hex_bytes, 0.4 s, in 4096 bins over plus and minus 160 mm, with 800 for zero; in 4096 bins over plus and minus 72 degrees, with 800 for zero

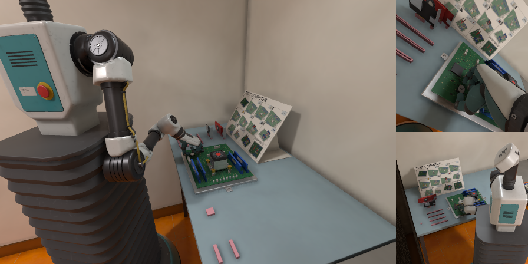R -52 483 800, 0 100 0, 97 0 25, 14, tips 17 26 106, 17 67 108, 6 43 72, -10 41 61, -22 40 56. Base. Camera 510, -2 41 91, 100 6 0

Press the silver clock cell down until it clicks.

7FB7E6797800800800D9080080080080080080080080880C8017FC81D80380E80D800800800
